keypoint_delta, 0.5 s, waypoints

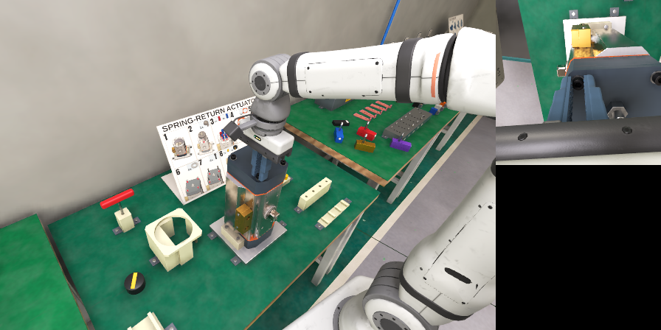R 61 407 454, 0 100 0, -71 0 71, 12. Base. Camera 1451, 5 65 76, 100 -8 0

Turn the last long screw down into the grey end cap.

R499500500468500498531500504
